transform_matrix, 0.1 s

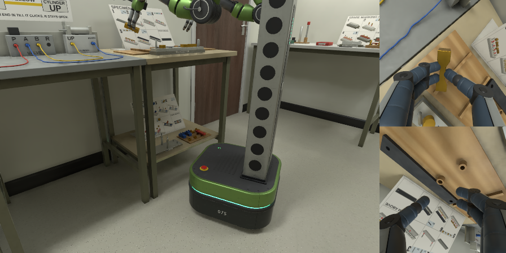R 455 -249 993, 49 -4 -87, -43 85 -29, 45, tips 0 -31 146, 12 30 147, -12 31 147. L 589 111 994, 49 -11 -87, 31 -91 29, 5, tips 0 11 145, 12 -11 146, -12 -11 146. Base. Camera -244 1169 974, 39 -83 -39, -90 -43 1
right matrix: -0.754 -0.434 0.494 0.455 -0.519 0.854 -0.042 -0.249 -0.404 -0.288 -0.868 0.993; gripper: 0.045; thumb: 0.000 -0.031 0.146; index: 0.012 0.030 0.147; middle: -0.012 0.031 0.147
left matrix: 0.816 0.310 0.488 0.589 0.409 -0.906 -0.108 0.111 0.408 0.287 -0.866 0.994; gripper: 0.005; thumb: 0.000 0.011 0.145; index: 0.012 -0.011 0.146; middle: -0.012 -0.011 0.146
base: 0.000 0.000 0.000

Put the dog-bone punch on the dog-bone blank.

right matrix: -0.753 -0.434 0.494 0.455 -0.519 0.854 -0.040 -0.249 -0.405 -0.286 -0.868 0.993; index: 0.012 0.030 0.146
left matrix: 0.816 0.311 0.488 0.588 0.409 -0.907 -0.106 0.110 0.409 0.286 -0.866 0.995; gripper: 0.000; thumb: 0.000 -0.008 0.136; index: 0.012 0.006 0.138; middle: -0.012 0.006 0.138
base: -0.025 -0.044 0.024
